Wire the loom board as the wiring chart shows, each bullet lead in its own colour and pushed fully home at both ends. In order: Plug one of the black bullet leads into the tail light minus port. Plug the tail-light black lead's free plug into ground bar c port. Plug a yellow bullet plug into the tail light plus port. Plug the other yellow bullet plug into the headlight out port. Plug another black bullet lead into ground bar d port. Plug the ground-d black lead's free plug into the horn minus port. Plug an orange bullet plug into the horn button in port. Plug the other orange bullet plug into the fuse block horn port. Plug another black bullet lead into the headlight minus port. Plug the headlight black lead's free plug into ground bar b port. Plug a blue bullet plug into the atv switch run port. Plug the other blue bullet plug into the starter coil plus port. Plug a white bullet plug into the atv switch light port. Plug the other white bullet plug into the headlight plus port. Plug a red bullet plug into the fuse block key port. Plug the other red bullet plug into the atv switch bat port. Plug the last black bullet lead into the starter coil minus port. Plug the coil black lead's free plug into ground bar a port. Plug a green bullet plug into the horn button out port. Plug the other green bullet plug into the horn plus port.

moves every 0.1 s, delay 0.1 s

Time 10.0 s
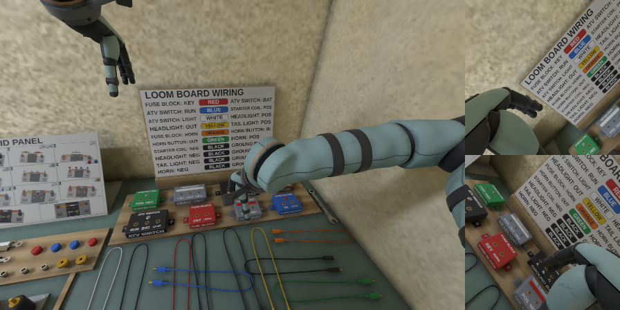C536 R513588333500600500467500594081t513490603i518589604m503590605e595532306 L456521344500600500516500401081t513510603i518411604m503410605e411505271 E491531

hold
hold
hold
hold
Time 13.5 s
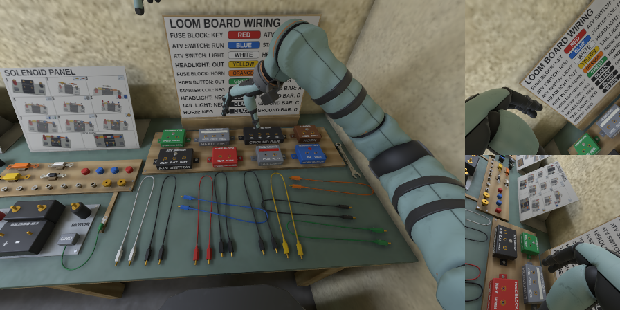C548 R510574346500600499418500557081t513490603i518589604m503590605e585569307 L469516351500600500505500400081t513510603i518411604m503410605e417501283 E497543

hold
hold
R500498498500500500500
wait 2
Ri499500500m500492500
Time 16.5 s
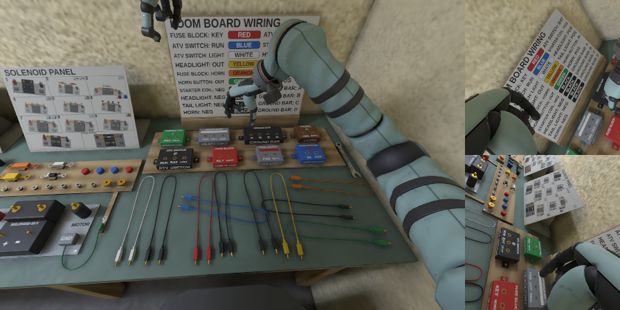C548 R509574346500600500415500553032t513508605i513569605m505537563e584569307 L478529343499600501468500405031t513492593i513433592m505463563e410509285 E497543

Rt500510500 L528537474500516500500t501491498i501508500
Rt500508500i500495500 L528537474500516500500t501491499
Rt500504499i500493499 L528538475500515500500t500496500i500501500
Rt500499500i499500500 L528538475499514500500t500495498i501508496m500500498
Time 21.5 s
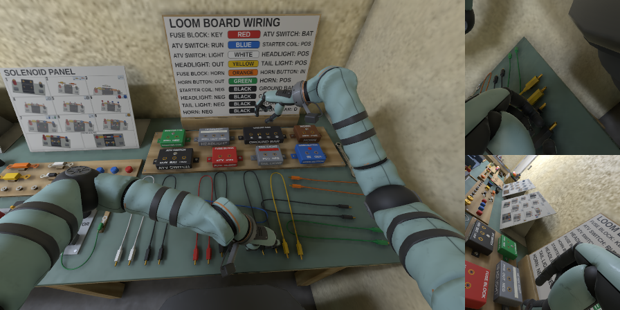C548 R528587366469594516416466542012t513522604i513556605m505537563e589591295 L524636287500600499401500486010t514477590i515444591m505463562e430581298 E497543

hold
hold
L500500499t500495500i500505500
L501500500
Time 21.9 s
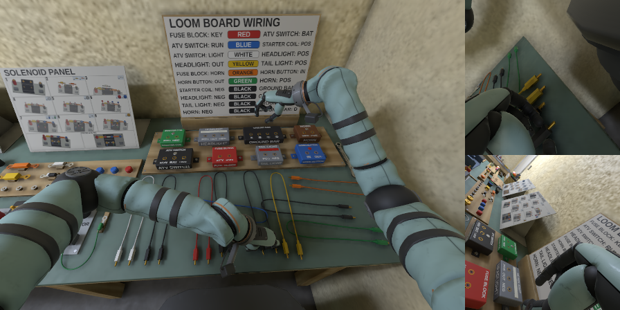C548 R527587366469594516416466542012t513522604i513556605m505537563e589591295 L524636287500600499401500486010t514477590i515444591m505463562e429582298 E497543

hold
Li501505500
Li500505500
Lt500499500
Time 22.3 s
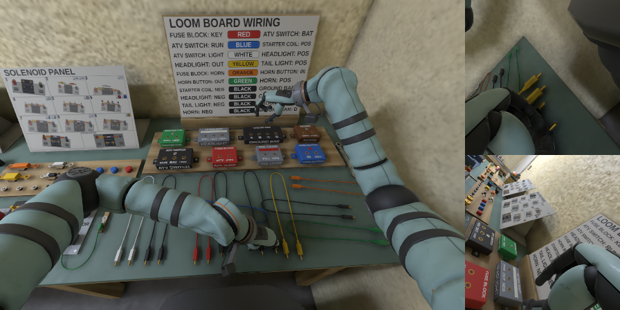C548 R527587366469594516416466542012t513522604i513556605m505537563e589591295 L525637287500600499401500486003t514472591i515449591m505463562e430582298 E497543

Lt500502499i500501499
Lt501498498i501502498m500500498
Lm500500497
Lt501496499i501504499
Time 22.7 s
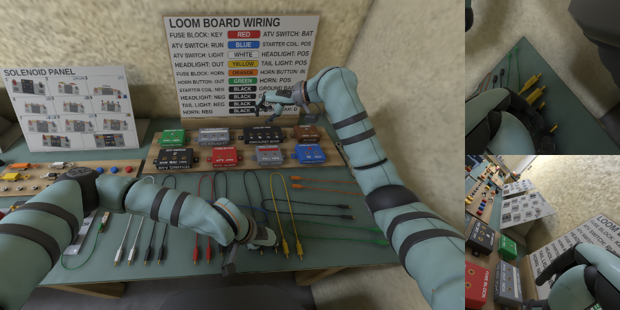C548 R527587366469594516416466542012t513522604i513556605m505537563e589591295 L525637288500600499401500486003t514473590i515452591m505463562e430582298 E497543

Li500505499m500500497
Lt500496499i500505498m500500497
L499496499t501494498i501506497
L499493499t500493497i501507497m500500497
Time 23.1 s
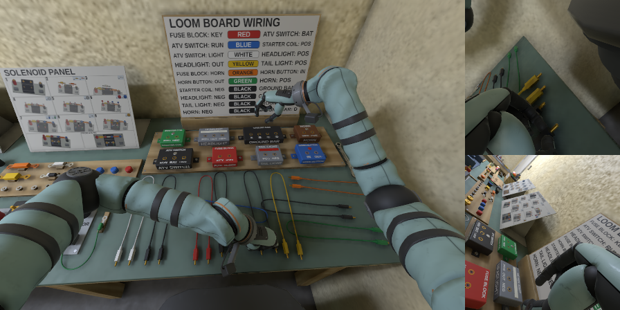C548 R527587366469594516416466542012t513522604i513556605m505537563e589591295 L525637287500600499401500486002t515473590i515453592m505463558e430582298 E497543

L500490498t501492497
L500489498t501491496i502508496m500500498
L499492499
Lt501491496i502509495m500499498
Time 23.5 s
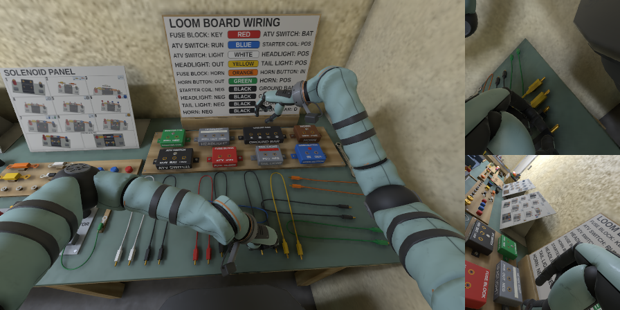C548 R527587366469594516416466542012t513522604i513556605m505537563e589591295 L525633287500600499401500486002t515472591i516453592m505463555e430580299 E497543

hold
hold
hold
L500499499
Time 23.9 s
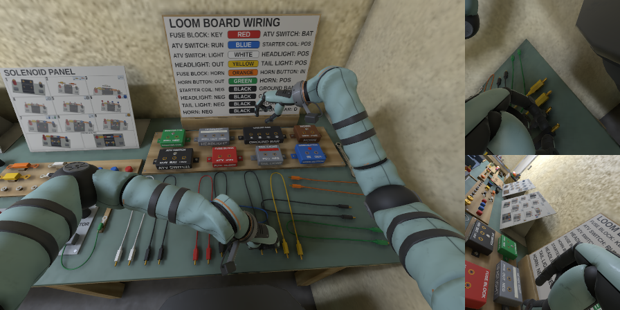C548 R527587366469594516416466542012t513522604i513556605m505537563e589591295 L524633287500600499401500486002t515472591i518453592m505462554e430579299 E497543

hold
hold
L499480500
L499461501500500499500t502486492i500513491
L500452502500500497500t502485492i500514490
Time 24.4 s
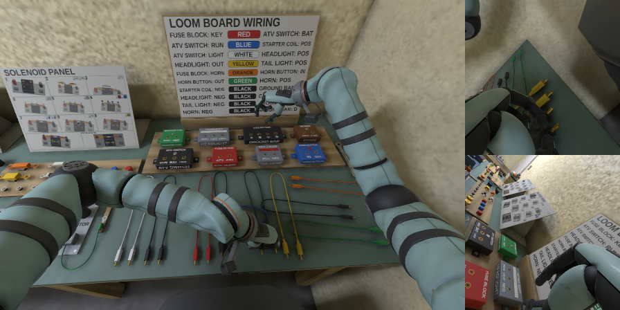C548 R527587366469594516416466542012t513522604i513556605m505537563e589591295 L524630288500600499401500486002t515472591i518453592m505462554e430577300 E497543

L500448503499500496500t502484491i501515489
L499446505499500494500t502483491
L499446507500500491500t502483490i503516489
L499447508500500490500
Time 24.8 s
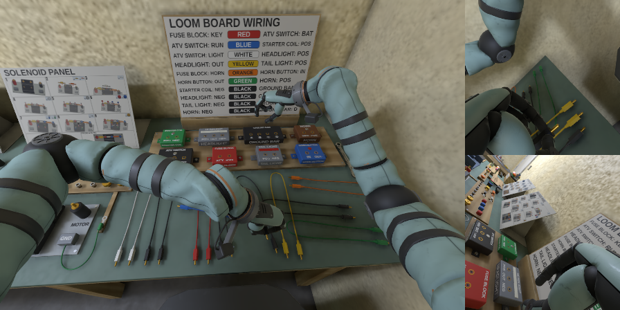C548 R527587366469594516416465542012t513522604i513556605m505537563e589591295 L525608290506600498401506486002t515472591i516453592m505462554e427562303 E497543

L499447509499500490500t503482489i504517488e485479497
L500447511499500490500e487481497
L500448511499500490500t502481488i504518487e488481496
L500448512499500491500e489481496
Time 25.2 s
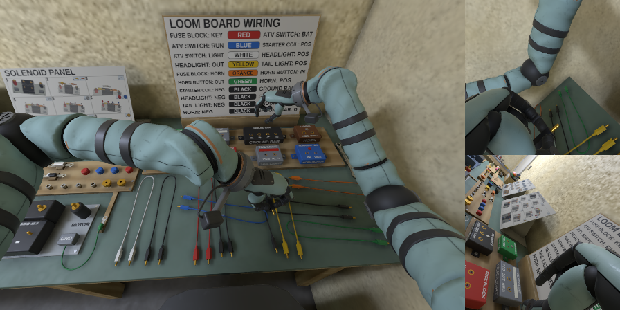C548 R528587366469594516416466542012t513522604i513556605m505537563e589591295 L525585294521598498403520486002t516472591i515454592m505462554e421551302 E497543

L499448512500500491500t502479487e491483496
L499449512500500490500
L500449513500500490500
L500449513499500491500
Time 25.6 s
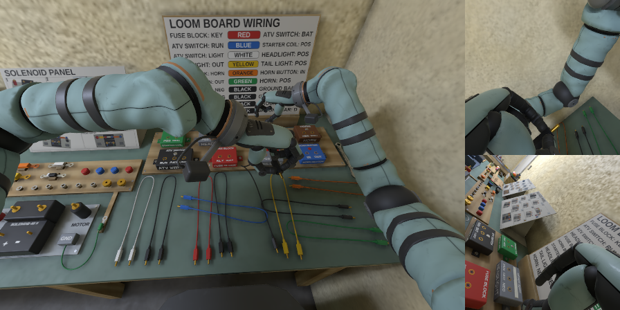C548 R527587366469594516416466542012t513522604i513556605m505537563e589591295 L525562300534594497407533486001t516472591i515454592m505462554e417543301 E497543

L500451512499500491500
L500454510500500491500
L500457509500500492500
L500460509500500493500
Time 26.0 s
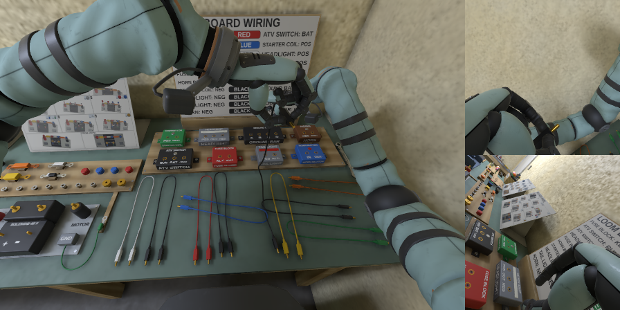C548 R528587366469594516416466542012t513522604i513556605m505537563e589591295 L526541305546589496412545486001t516472591i515453592m505462554e417538300 E497543

L500463508500500493500
L500465507500500493500
L500467506500499494500
L499467505500499494500
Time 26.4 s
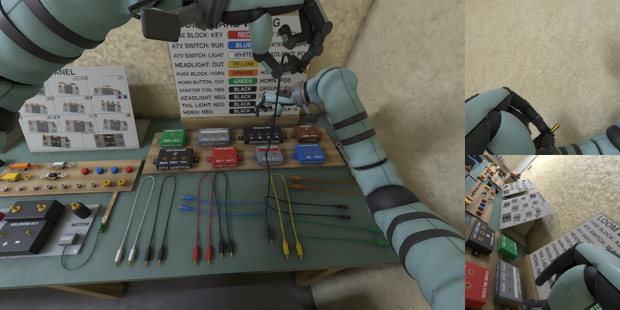C548 R528587366469594516416466542012t513522604i513556605m505537563e589591295 L526524310555583495417554486001t516472591i515453592m505462554e419534300 E497543

L499467504500500494500
L499467504500500494500
L500467504500500494500
L500467504500500494500
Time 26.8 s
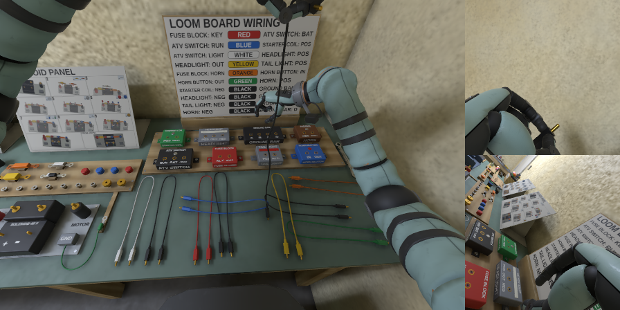C548 R528587366469594516416466542012t513522604i513556605m505537563e589591295 L526510312562578495422561485001t516472591i515453592m505462554e422531300 E497543

L499467503500500494500
L499467502500500494500
L499466502500500493500
L499466501499499493500
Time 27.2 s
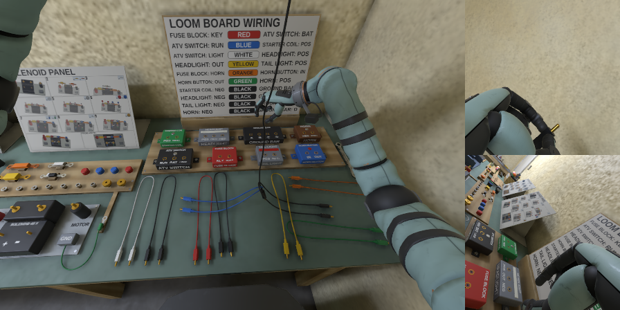C548 R528587366469594516416466542012t513522604i513556605m505537563e589591295 L527495314569573495428567485001t516472591i515454592m505462554e426526300 E497543

L499467500500499494500
L500471500500500495500
L500475499500500495500
L499485499
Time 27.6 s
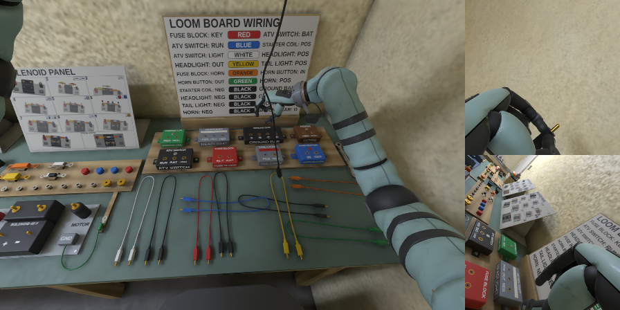C548 R528587366469594516416466542012t513522604i513556605m505537563e589591295 L527482315575566494434573484001t516472591i515453592m505462554e430521300 E497543

Lt501480486i504519486m500500499
hold
hold
hold
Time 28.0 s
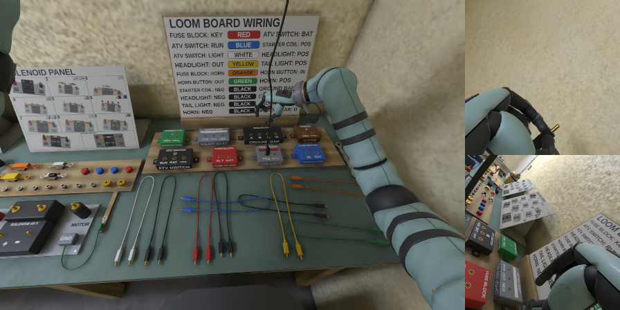C548 R528587366469594516416466542012t513522604i513556605m505537563e589591295 L527478315576564495436575484001t515472591i516453592m505462553e431520300 E497543

hold
L500499497
hold
hold
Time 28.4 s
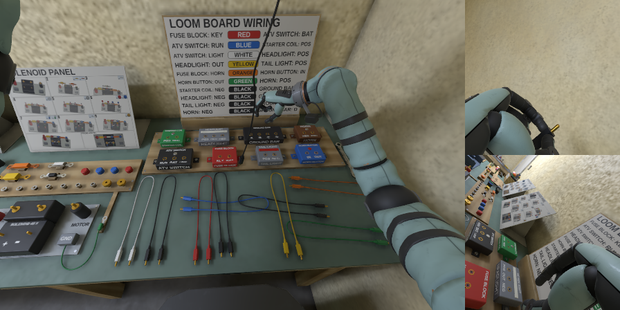C548 R527587366469594516416466542012t513522604i513556605m505537563e589591295 L527478315576564495436575484001t515472591i516453592m505462553e431520300 E497543

L499499498
hold
hold
hold
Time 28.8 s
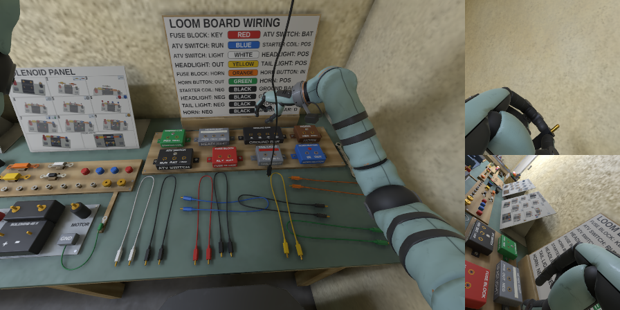C548 R528587366469594516416466542012t513522604i513556605m505537563e589591295 L527478315576564495436575484001t515471591i516453592m505462553e431520300 E497543

hold
hold
hold
hold
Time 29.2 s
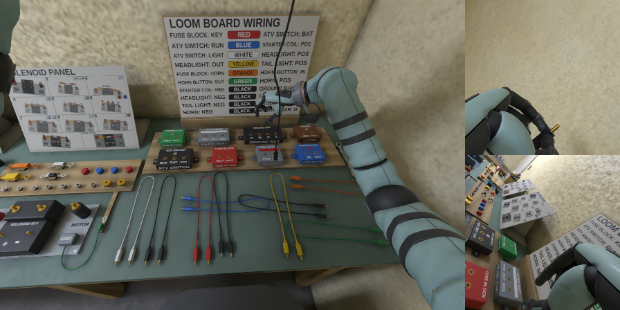C548 R527587366469594516416466542012t513522604i513556605m505537563e589591295 L527478315576564495436575484001t515471591i516453593m505462553e431520300 E497543

hold
hold
hold
hold
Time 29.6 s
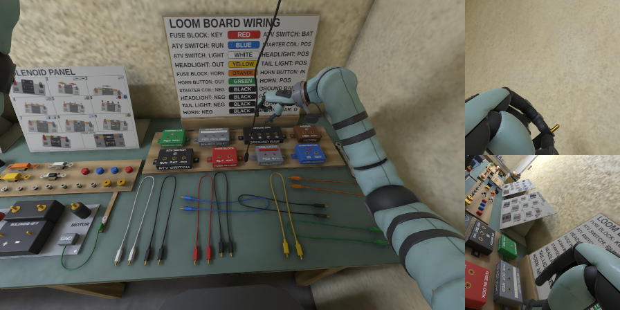C548 R528587366469594516416466542012t513522604i513556605m505537563e589591295 L527478315576564495436575484001t515471591i516453593m505462553e431520300 E497543

hold
hold
hold
hold
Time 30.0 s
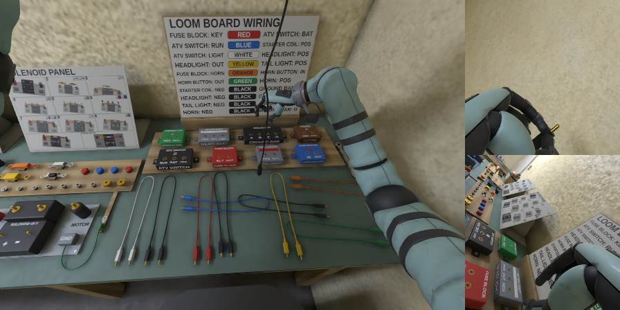C548 R528587366469594516416466542012t513522604i513556605m505537563e589591295 L527478315576564495436575484001t515471591i516453593m505462553e431520300 E497543

hold
hold
hold
hold
